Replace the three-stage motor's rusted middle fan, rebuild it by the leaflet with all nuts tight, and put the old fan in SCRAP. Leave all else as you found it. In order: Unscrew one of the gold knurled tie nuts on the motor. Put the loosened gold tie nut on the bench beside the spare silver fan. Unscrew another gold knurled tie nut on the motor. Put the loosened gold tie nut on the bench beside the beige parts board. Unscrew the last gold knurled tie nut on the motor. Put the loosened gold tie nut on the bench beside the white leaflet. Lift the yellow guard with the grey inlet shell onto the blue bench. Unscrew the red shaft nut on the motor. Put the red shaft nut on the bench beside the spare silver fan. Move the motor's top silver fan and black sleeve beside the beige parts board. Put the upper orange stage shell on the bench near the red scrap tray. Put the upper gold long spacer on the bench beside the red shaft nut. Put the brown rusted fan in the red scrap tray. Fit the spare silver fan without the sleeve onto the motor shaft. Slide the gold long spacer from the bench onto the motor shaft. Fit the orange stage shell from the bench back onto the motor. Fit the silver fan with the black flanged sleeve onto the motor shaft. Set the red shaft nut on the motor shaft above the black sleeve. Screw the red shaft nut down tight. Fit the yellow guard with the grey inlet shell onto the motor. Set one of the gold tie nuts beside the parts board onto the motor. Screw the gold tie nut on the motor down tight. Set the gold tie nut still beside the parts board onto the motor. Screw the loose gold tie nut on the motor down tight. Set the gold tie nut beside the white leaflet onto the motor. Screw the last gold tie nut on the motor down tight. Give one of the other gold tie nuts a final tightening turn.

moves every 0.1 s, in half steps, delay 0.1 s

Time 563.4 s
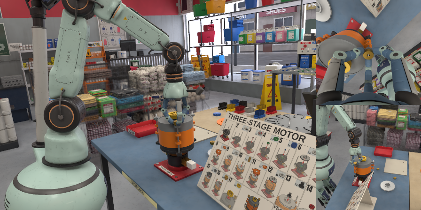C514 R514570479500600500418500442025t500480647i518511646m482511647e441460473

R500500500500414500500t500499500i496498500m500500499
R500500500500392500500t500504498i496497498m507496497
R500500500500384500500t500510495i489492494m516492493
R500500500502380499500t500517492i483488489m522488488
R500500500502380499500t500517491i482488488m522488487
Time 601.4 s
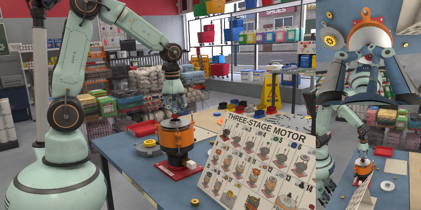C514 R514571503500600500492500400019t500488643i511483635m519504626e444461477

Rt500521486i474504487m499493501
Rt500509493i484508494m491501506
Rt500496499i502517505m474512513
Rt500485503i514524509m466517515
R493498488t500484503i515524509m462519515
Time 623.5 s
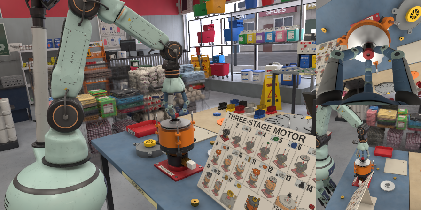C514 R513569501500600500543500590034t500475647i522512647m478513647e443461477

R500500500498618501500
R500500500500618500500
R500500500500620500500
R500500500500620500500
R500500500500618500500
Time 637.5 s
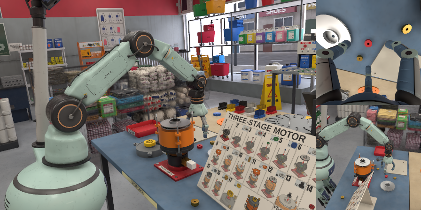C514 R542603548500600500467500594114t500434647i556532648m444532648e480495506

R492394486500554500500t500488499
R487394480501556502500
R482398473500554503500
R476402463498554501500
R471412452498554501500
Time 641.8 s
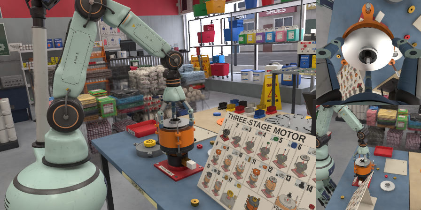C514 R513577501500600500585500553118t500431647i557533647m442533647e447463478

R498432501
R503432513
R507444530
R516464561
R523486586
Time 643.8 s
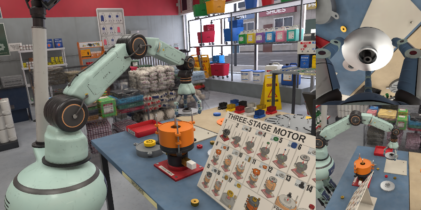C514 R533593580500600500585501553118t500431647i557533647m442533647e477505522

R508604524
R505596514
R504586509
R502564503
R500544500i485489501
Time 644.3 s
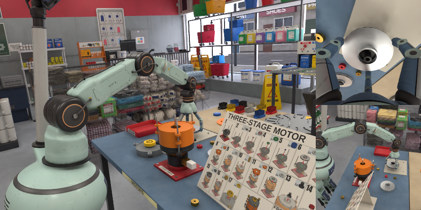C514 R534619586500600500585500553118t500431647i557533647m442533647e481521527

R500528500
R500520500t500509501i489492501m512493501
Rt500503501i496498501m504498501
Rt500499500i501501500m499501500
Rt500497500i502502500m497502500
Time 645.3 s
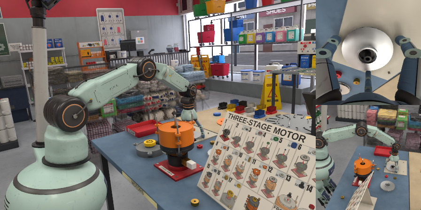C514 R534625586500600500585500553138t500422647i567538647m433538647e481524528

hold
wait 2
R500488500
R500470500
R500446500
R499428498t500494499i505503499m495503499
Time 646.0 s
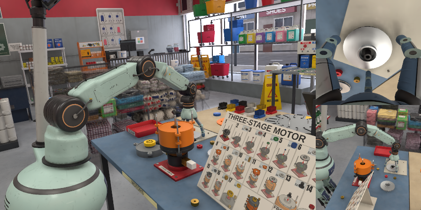C514 R535620586500600501585500553139t500423647i567538647m433539647e480520527

R498410494t500488496i510506496m489506496
R497400490t500489496
R495394481
R493398470
R488400459498500501500
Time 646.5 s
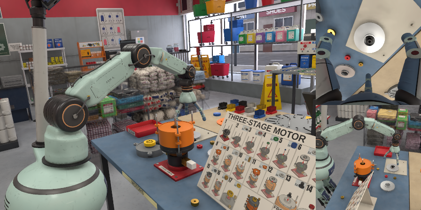C514 R534597583500600501585499553142t500411643i576544643m423544643e477507522

R484406447
R483416435
R482426423
R478440416
R475448408
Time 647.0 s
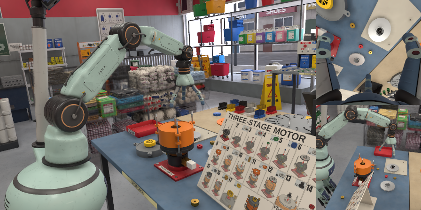C514 R530573567500600501585500553142t500410642i577544643m423544643e469486509

R474460404
R473470399
R472478398
R474484397
R473492395
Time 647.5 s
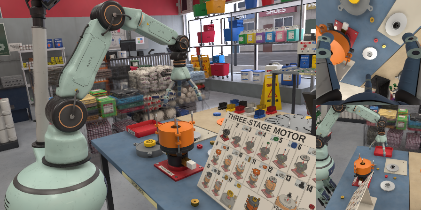C514 R523563541500600501585500553142t500410642i577544643m423544643e457470492

R471496393
R474498397
R473502399
R477506414
R482508431
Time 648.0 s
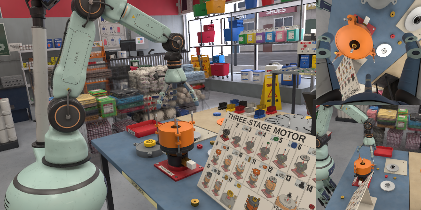C514 R516561512500600501585500553142t500410642i577544643m423544643e444462479

R489512456
R495516476
R500510493
hold
R500500500
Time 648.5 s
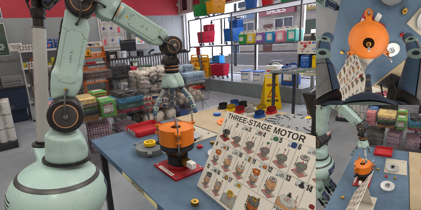C514 R513564501500600500585500553142t500410642i577544643m423544643e440460476

hold
hold
hold
R503512500
R503528500
R502550499
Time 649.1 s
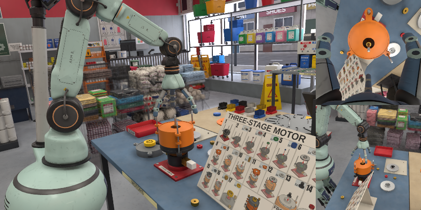C514 R513566501500600500585500553142t500410642i577544643m423544643e441460476

R500566500
R500564500
R500550500t500508504i495497503m507496504
R500536500
R500524500
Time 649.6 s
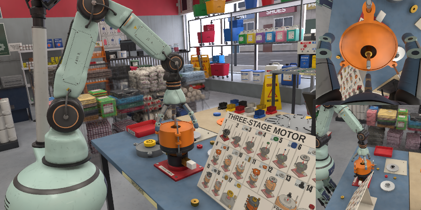C514 R513581501499600500585501553142t500414644i575543644m425543644e449463479

Ri496498502m505497501
R500502500i496498501m505498500
Rt500501500m504498500
Rt500503500i495497500m504498500
Rt500505500i499500500m500500501
Rt500501501i498499501m502499501
Rt500506503i490494504m510494503
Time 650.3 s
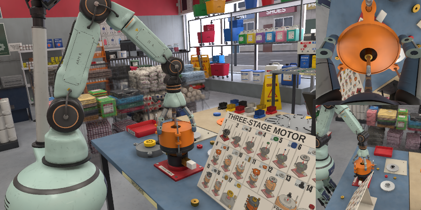C514 R513583501500600500585500553142t500421646i569540646m432539646e451464479

Rt500511504i482489506m519489504
R500498500t500515504i478487505m522488504
R500488500i479488505
R500472500
R498448501
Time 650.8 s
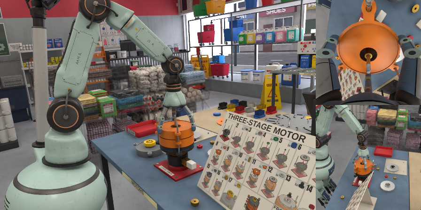C514 R513580501500600500585500553139t500421647i568539647m434538647e449463479

R500432500
R500424500
R498426501
R495438504500500500500
R489452511
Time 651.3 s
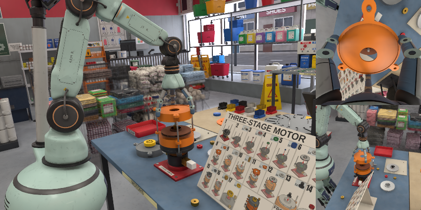C514 R513563501500600500585500553139t500421647i568539647m434538647e441460476

R468470534
R448484557
R433496571
R427502576
R426506577
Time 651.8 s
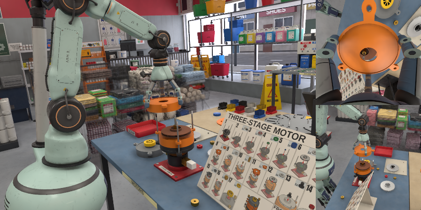C514 R501558514500600500585500553139t500421647i568539647m434538647e433458474

R424508578
R426510577
R425514580
R425518580
R427522579
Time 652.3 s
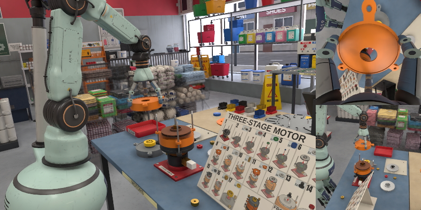C514 R478561538501600499585500553139t500421647i568539647m434538647e431458476

R427528579
R430532576m522490504
R432538572
R430544573501500502500
R435552570
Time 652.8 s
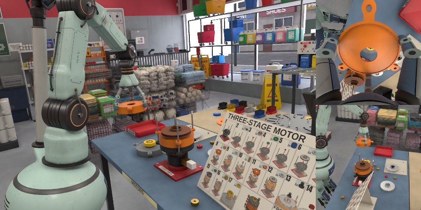C514 R458570558501600500585500553139t500421648i568539647m434538647e434461488

R438560567
R442570562
R447578556
R455586550
R463592544
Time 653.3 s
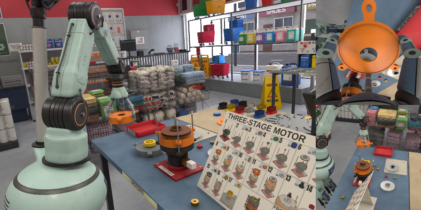C514 R444587573500600499585500553139t500421648i568539647m434538647e435467504

R470600533
R478602524
R487594515
R493586508
R497562502
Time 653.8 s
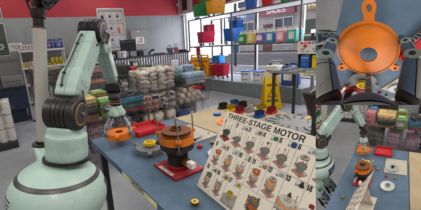C514 R437615580500600500585500553139t500421648i568539647m434538647e436483527

R500544500
R500528500
R500518500t500510502i484491504m516492503
R500510500t500503501i495497502m505497502
Rt500499500i501501500m499501500
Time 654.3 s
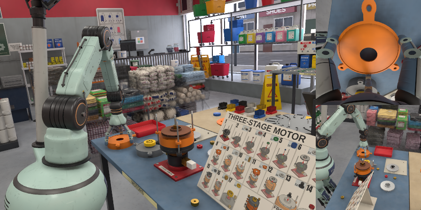C514 R437623580500600500585500553140t500421647i568539647m434538647e437487532

Rt500497500i502502500m497502500
Rt500496499i504502499m496503500
Rt500491495i507504496m490506496
Rt500493496m492504496
Rt500496498i504502498m495503497
hold
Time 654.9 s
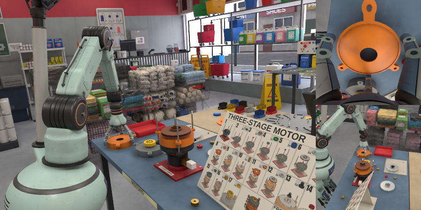C514 R437623580500600500585500553142t500412643i575543644m425543644e437487532

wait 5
R500498500
R500486500
R500468500
R500442497
R504420495t500509502i493496503m506496503
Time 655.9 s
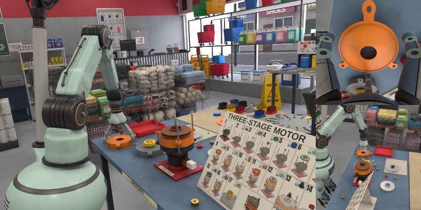C514 R437618580500600500585500553142t500411644i577544643m424544643e436483527

R510404487t500518503i488493503m512493503
R518398481t500515503
R528398471t500505501i490494501m510494501
R535408460t500498500i489494500m511494500
R546418452t500498500i489494500m511494500
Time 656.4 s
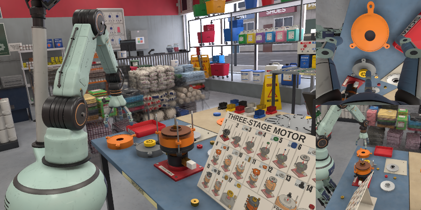C514 R442591575500600501585500553130t500426647i563536647m437536647e435469508

R553426444t500505500i489494500m510494500
R558434438t500510500i489494500m511494500
R565442433t500511500i489494500m511494500
R569452429t500510500i489494500m511494500
R570460427t500509500i489494500m510494500
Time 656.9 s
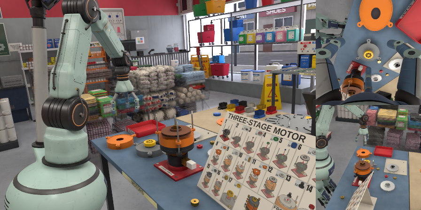C514 R458573558500600501585500553098t500435647i546527646m454527646e435461487

R570466427t500509500i490494500m510494500
R574470423t500510500i490494500m510494500
R575476420t500510500i490494500m510494500
R574482423t500510500i490494500m510494500
R576486422t500511500i490494500m510494500
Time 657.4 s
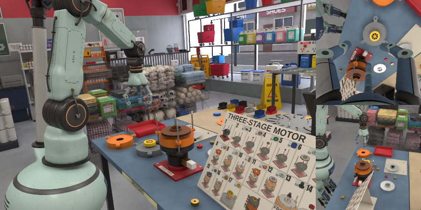C514 R478564537499600501585500553066t500450647i531518647m468519647e432458476

R576488422t500512500i490494500m510494500
R578492420t500512500i496498500m504497500
R578494420t500513500i496497500m504497500
R576498422t500513500m503498500
R576500424499500498500t500502499i498499499
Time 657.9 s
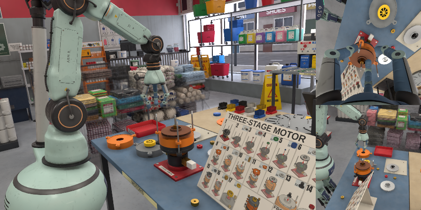C514 R496561518499600501585500553041t500466647i522513647m477513647e432458475

R567504433t500505498i491495497m509495497
R554510446t500503499i497499499m502499499
R533516464t500509498i493496497m507496497
R518516481t500512497i490494495m510494495
R508510494t500499501i502501501m498501501
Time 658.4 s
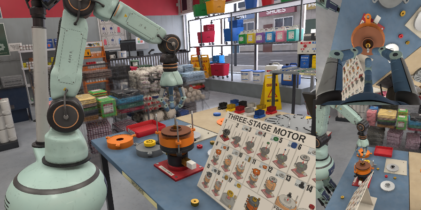C514 R512564501499600501585500553022t500478645i515509644m485509645e440460476

Rt500497502i507504503m493504503
hold
Ri505503502
hold
hold
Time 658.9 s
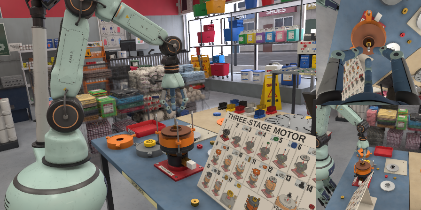C514 R513564501500600500585500553030t500477646i519511646m480511646e440460476

R500512500
R501524502
R501542502
R500556500
R500554500
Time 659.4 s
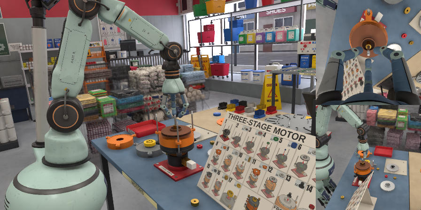C514 R513571501500600500585500553030t500477646i520511646m480511647e443461477

R502544499t500505500i496498500m504498500
R500532500
R500520500t500505500i496498500m504498500
R500510500t500505500i496498500m505498500
Rt500505500i496498500m504498500
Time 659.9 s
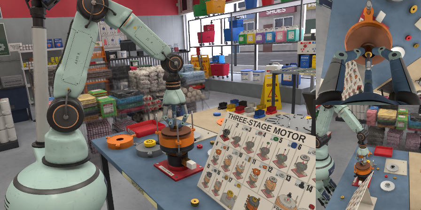C514 R513581501500600500585500553020t500483646i516509646m484509647e449463479

Rt500505500i496498500m504497500
Rt500503500i496497500m504497500
Rt500499500i500500499m502498500
Rt500504498i495497497m505498497
Rt500508496i491495495m508495495
Rt500507497i492496497m507496496
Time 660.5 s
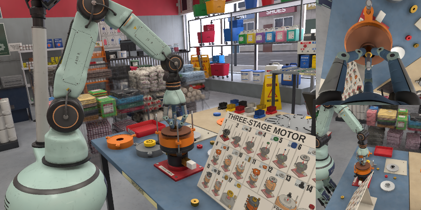C514 R513581501500600500585500553015t500485647i514508647m487507647e449463479

Rt500505498i494496497m505497497
hold
R500498500
R500486500
R500472500
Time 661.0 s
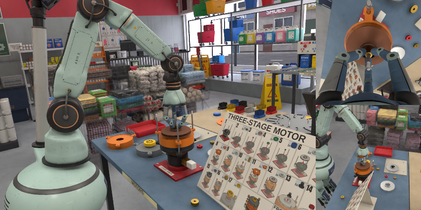C514 R513580501500600500585500553013t500486647i513508646m487507646e448463479

R500452500
R500434500
R500428500
R500432503t500506497i494496497m507497497
R503444510i493495496
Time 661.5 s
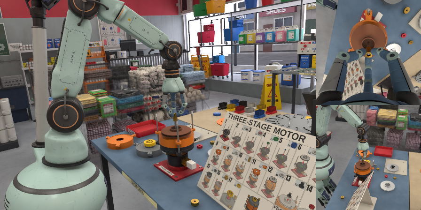C514 R513567501500600500585500553013t500486647i513508646m487507646e442461476

R507460525t500507497i492495496m508497496
R517476555m508496496
R524490580
R527502595
R527514598
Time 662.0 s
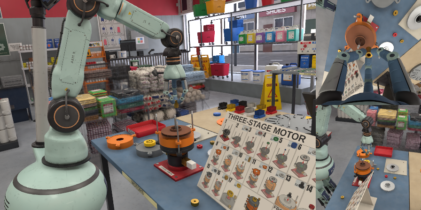C514 R516557512500600500585500553013t500486646i513508646m488507646e443461479

R526532593
R524550585
R522570574
R518584559
R514596547
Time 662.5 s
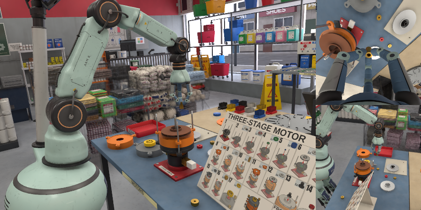C514 R523570538499600499585501553013t500486646i513508646m488507646e460472494

R510598533
R507604525
R506604521
R505604514
R503604508
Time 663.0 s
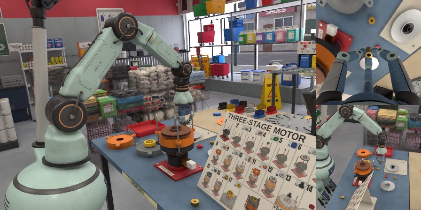C514 R525598547500600500585501553013t500486646i513508646m488507646e471485504

R501594504
R501578502
R500556500
R500540500
R500526500
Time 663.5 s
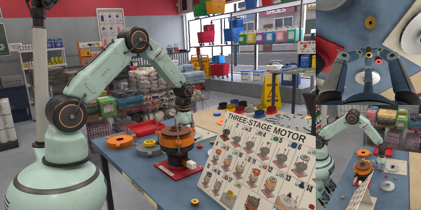C514 R526618548500600500585500553013t500486646i513508646m488507646e478494509

R500518500t500505498i494496497m506497497
Rt500502499i498498499m502499499
Rt500499500i501501500m499501500
Rt500497500i503502500m497502500
Rt500495500i504502500m496502500
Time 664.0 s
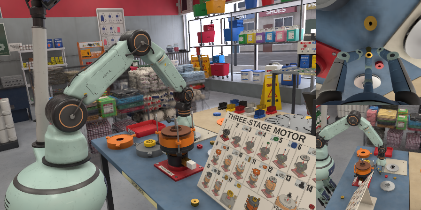C514 R526622548500600500585500553014t500485647i514508647m487508647e479496510

R500500500t500493500i506503500m494503500
Ri504502500m496502500
Rt500497500i502501500
hold
hold
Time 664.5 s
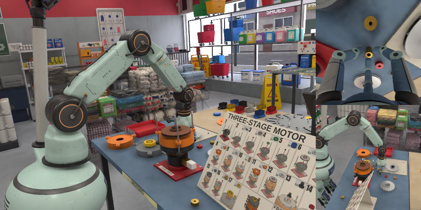C514 R526622548500600500585500553028t500478647i519511647m481511646e479496510

R500488500
R500470500t500494500i505503500m495503500
R500444500t500482500i515509500m484509500
R500420500t500472500i525514500m475515500
R499404498t500465500i531518500m468518500
